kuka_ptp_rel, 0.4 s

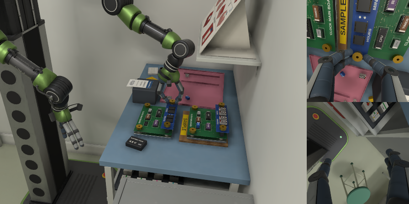R joints 1 -37 91 19 -71 31, 147 -205 783, 26 -13 -96, 70 -65 28, 126, tips 0 -75 146, 12 74 147, -12 74 147. L joints -23 26 46 12 -100 23, 521 22 876, 16 1 -99, -99 -3 -16, 24, tips 0 21 145, 12 -20 147, -12 -20 146. Torso joints 827. Base. Camera 600 -1062 1503, -13 85 -51, 99 15 2

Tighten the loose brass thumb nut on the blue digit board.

R: PTP_REL {A1 0.06, A2 0.01, A3 -0.01, A4 -0.02, A5 -0.01, A6 -0.05}
L: PTP_REL {A1 1.33, A2 -4.11, A3 6.43, A4 12.24, A5 13.33, A6 35.37}
